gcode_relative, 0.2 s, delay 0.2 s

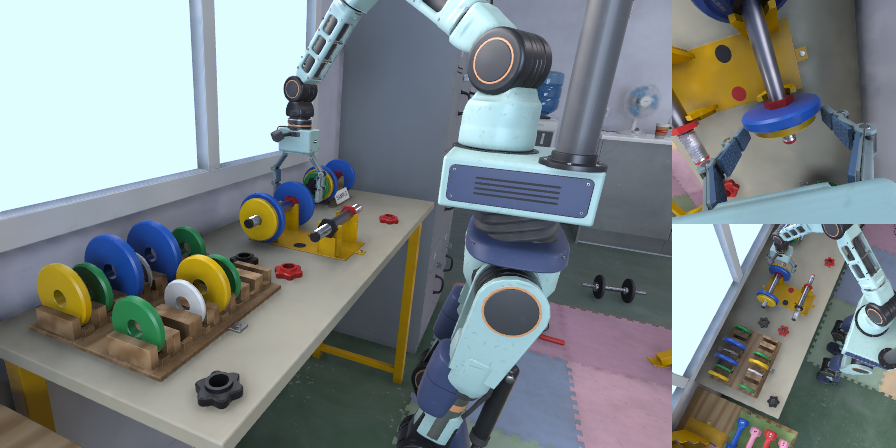R 521 -193 82, 0 1 -100, 100 -4 0, 118. Base. Camera 25 828 377, 33 -89 -31, -93 -36 5

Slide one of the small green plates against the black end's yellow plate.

G91 G1 X-5.5 Y35.2 Z19.3 A-0.1 B0.1 C0.1 S113.8
